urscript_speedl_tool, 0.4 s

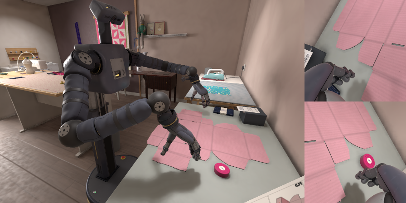R 95 376 414, -13 99 -10, 99 14 10, 96, tips 15 -12 123, 21 106 124, 4 106 125, -13 107 122, -28 104 102. L 321 376 915, -1 99 16, -58 -14 80, 96, tips 15 12 123, 21 -106 124, 4 -106 125, -13 -107 122, -28 -104 102. Base. Camera 1316, 0 37 93, 100 1 0

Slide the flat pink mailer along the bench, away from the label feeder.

speedl(in_tool([0.012, 0.037, 0.104, 0.02, 0.01, 0.00]), a=5) # right
rq_move(0) # right
set_thumb([0.000, 0.000, 0.000]) # right
set_index([0.000, 0.000, 0.000]) # right
set_middle([0.000, 0.000, 0.000]) # right
set_ring([0.000, 0.000, 0.000]) # right
set_little([0.000, 0.000, 0.000]) # right
speedl(in_tool([-0.012, -0.026, 0.108, 0.00, 0.00, 0.00]), a=5) # left
rq_move(0) # left
set_thumb([0.000, 0.000, 0.000]) # left
set_index([0.000, 0.000, 0.000]) # left
set_middle([0.000, 0.000, 0.000]) # left
set_ring([0.000, 0.000, 0.000]) # left
set_little([0.000, 0.000, 0.000]) # left
set_base([0.000, 0.000, 0.000])
